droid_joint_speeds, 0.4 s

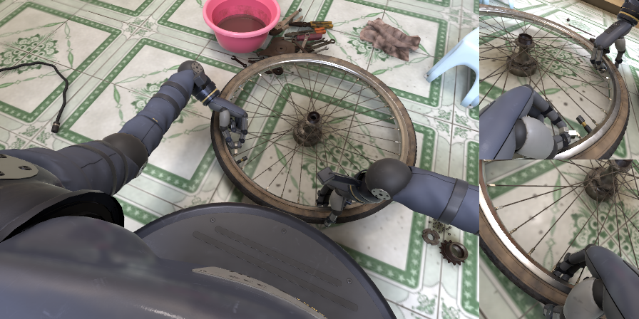R joints 63 39 -102 110 56 -60 62, 368 -91 61, -50 -3 -87, 81 35 -48, 35, tips 15 20 125, 23 70 126, 6 69 125, -10 43 56, -22 42 51. L joints 30 20 -12 53 78 -101 -38, 461 191 67, -69 -39 -61, -55 83 9, 0, tips 15 -37 124, 17 -55 125, 6 -45 62, -10 -43 56, -22 -42 51. Torso joints 9. Camera 109 26 701, 43 19 -88, 40 -92 0

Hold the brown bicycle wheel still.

[0.00, 0.00, 0.00, 0.00, 0.00, 0.00, 0.00, 0.79, 0.000, -0.017, 0.011, 0.001, 0.009, 0.004, 0.000, 0.006, 0.004, 0.000, 0.000, 0.000, 0.000, 0.000, 0.000, -0.21, 0.09, 0.01, 0.58, -0.16, 0.18, 0.30, 1.00, 0.000, 0.000, 0.000, -0.002, -0.002, 0.003, 0.000, 0.000, 0.000, 0.000, 0.000, 0.000, 0.000, 0.000, 0.000, 0.000]
